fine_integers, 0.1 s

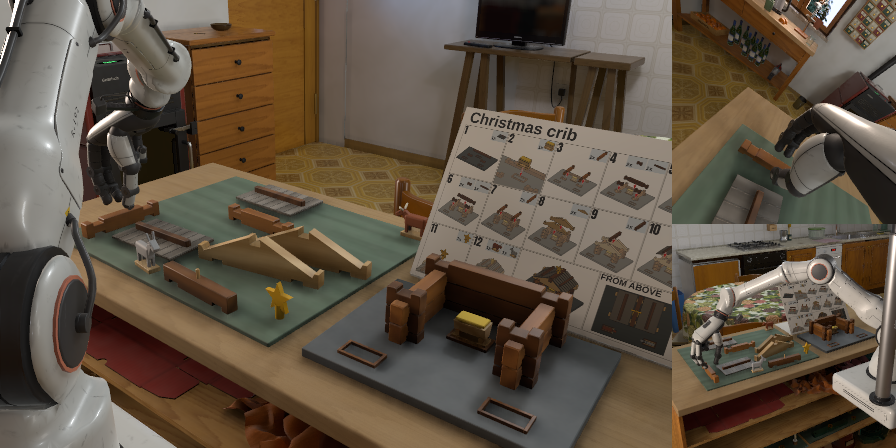R 533 570 70, -2 -2 -100, 0 100 -2, 29, tips 22 41 176, 34 91 178, 9 92 178, -14 57 94, -31 55 85. Base. Camera -101 -455 502, 72 57 -39, 62 -78 1
53316,57047,7041,-13,-31250,239,2892,2167,4148,17641,3389,9136,17772,914,9203,17794,-1418,5706,9395,-3061,5537,8502,0,0,0

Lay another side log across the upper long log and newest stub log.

53443,57625,6207,-51,-31329,0,2834,2153,4133,17663,3386,9138,17770,911,9205,17790,-1421,5707,9313,-3033,5539,8513,4,-4,-2
